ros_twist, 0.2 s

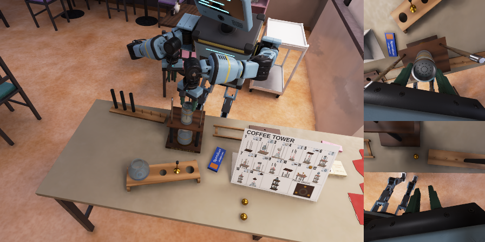R 376 -201 260, 0 0 -100, 49 -87 0, 21. L 567 -19 296, 2 -1 -100, -25 -97 0, 58. Base. Camera 1260 225 993, -62 -24 -74, -41 91 5

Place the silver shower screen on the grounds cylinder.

right_twist: {linear: {x: 0.000, y: 0.000, z: 0.000}, angular: {x: 0.00, y: 0.00, z: 0.00}}
right_gripper: {position: 0.021}
left_twist: {linear: {x: -0.001, y: 0.002, z: -0.018}, angular: {x: 0.00, y: 0.00, z: 0.00}}
left_gripper: {position: 0.051}
cmd_vel: {linear: {x: 0.000, y: 0.000}, angular: {z: 0.00}}
